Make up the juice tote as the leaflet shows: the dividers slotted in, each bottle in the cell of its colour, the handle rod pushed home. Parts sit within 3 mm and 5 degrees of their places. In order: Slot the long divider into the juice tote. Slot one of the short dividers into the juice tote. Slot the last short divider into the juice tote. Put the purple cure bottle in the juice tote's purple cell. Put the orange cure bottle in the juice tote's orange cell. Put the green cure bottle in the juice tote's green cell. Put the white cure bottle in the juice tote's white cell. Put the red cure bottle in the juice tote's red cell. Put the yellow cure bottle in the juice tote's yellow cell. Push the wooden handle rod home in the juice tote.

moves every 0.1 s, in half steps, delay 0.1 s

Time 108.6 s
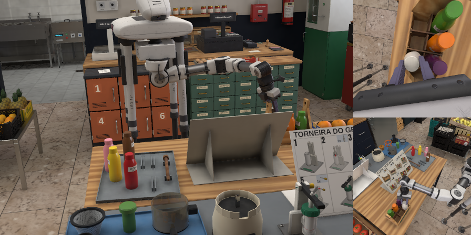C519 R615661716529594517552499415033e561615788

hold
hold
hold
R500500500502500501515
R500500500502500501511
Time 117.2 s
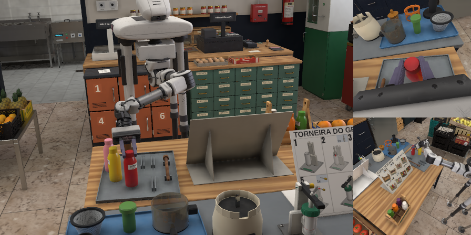C519 R449657597519554418403499477033e505611704

R518414516
R535420527
R551436538
R570452551498498499500
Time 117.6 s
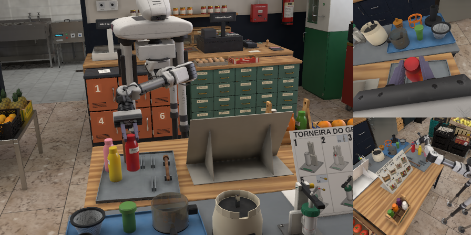C519 R454641602519554418403499477033e512602710

R582464561
R591474569500498500500e588490566
R594478572500498500500e591506572
R594480572
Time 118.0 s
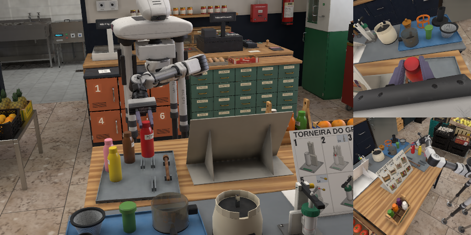C519 R471634615520554418403500476033e530599724

R595480570500498500500
R595480570
R594480572500498500500
R594480572
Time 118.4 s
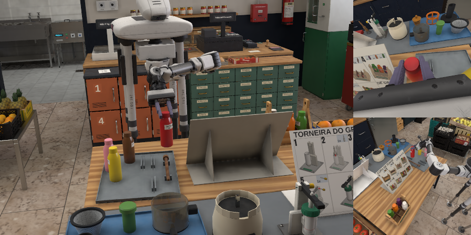C519 R490630629521554418403500475033e544598742

R594480572500496500500e551496606
R594480572e545498611
R595480573e538502616
R597478571e533508619
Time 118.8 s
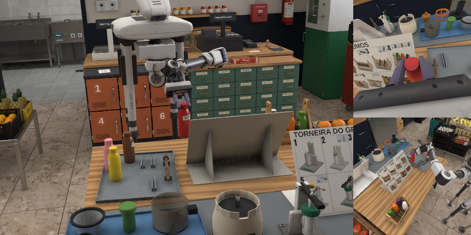C519 R509626644522554419404500474033e554598765

R595478570499498502500e524510617
R594478572
R594480572498498499500
R594478572
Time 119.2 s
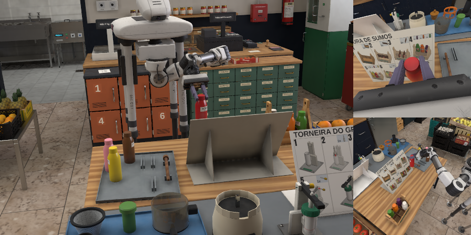C519 R528622659522554419404499473033e557601789

R592478570500498500500
R594478572
R594480572500498500500
R594480572498498499500
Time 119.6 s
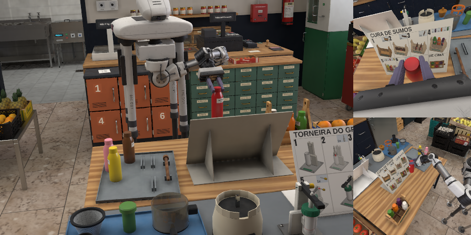C519 R547618674523554419404499472033e556606810

R594480569500496500500
R595478567e481522565
R596478566500498500500e482522555
R600478561
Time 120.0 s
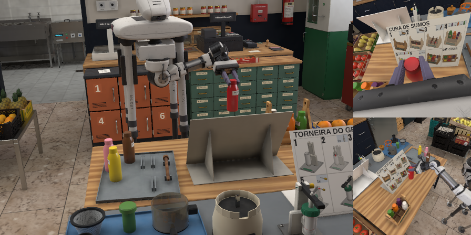C519 R566614689524554419404499471033e552611823

R603478555498498499500
R603478548
R607476544500496500500
R610476541
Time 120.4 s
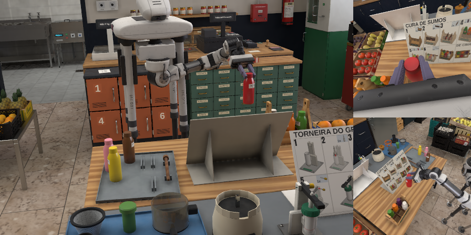C519 R587609700525553419405499470033e551616827

R610476538
R608476539
R608476539498498499500
R602486537498496499500
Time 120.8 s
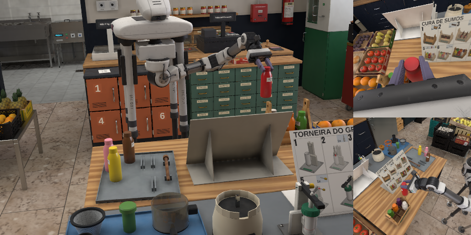C519 R610604708526553419405499469033e553617822

R592500531
R573524525
R554546520500498500500
R534574513
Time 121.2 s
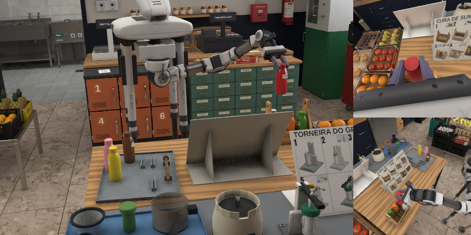C519 R627607715527553419405499468033e555620818

R518594507
R506606502
R502604501
R498592499
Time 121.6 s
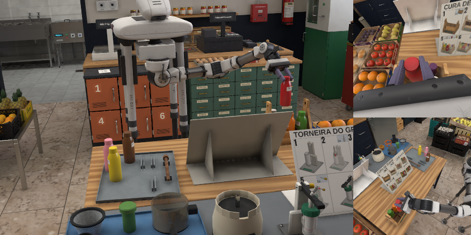C519 R631626716528552420406499467033e555632821

R500574500
R499550502
R499530502
R497514500
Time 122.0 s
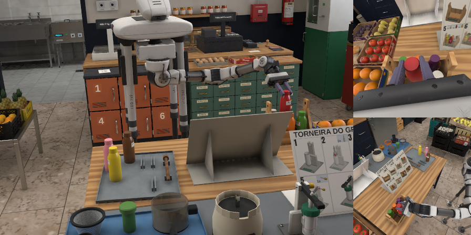C519 R631640716528553420406499467033e553639822

hold
hold
hold
R500500500
R500506500
